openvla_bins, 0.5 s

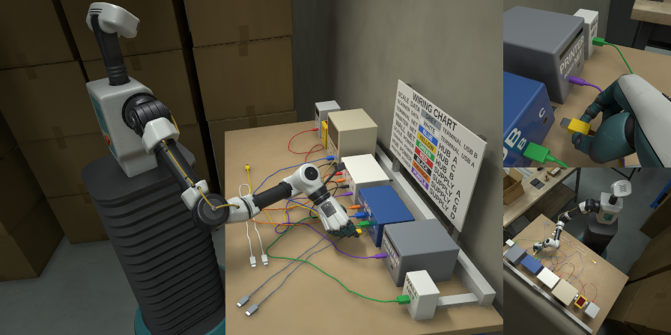R 314 196 1053, 64 62 46, 10 52 -85, 5, tips 17 32 124, 16 59 125, 7 45 63, -10 43 56, -22 42 51. Base. Camera 1658, -10 -84 -53

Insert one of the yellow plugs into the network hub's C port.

142 132 133 128 126 129 0 128 129 128 128 127 127 128 128 127 128 128 128 128 128 128 128 128 128
